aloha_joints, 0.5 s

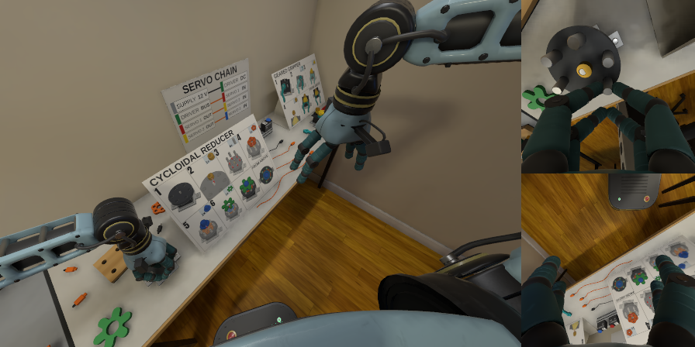R joints -5 134 27 127 -44 77 135, 344 -225 350, 0 0 -100, 0 100 0, 112, tips 19 -66 131, 19 66 131, -19 66 131, -19 -66 131. L joints 77 63 -100 128 -99 80 -20, 317 202 87, -17 -1 -98, 7 -100 0, 8, tips 19 11 131, 19 -13 131, -19 -8 131, -19 5 131. Torso joints 732. Base. Camera 128 -20 629, 63 -17 -76, -26 -96 0
[1.350, 1.092, -1.749, 2.228, -1.721, 1.402, -0.353, 0.07, 0.019, 0.011, 0.131, 0.019, -0.013, 0.131, -0.019, -0.008, 0.131, -0.019, 0.005, 0.131, -0.092, 2.347, 0.477, 2.212, -0.761, 1.346, 2.349, 1.00, 0.019, -0.066, 0.131, 0.019, 0.066, 0.131, -0.019, 0.066, 0.131, -0.019, -0.066, 0.131, 0.732, 0.000, 0.000, 0.000]

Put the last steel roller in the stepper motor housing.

[1.347, 1.094, -1.750, 2.228, -1.725, 1.398, -0.355, 0.06, 0.019, 0.010, 0.131, 0.019, -0.014, 0.131, -0.019, -0.009, 0.131, -0.019, 0.004, 0.131, -0.093, 2.348, 0.478, 2.212, -0.761, 1.346, 2.349, 1.00, 0.019, -0.066, 0.131, 0.019, 0.066, 0.131, -0.019, 0.066, 0.131, -0.019, -0.066, 0.131, 0.732, 0.000, 0.000, 0.000]
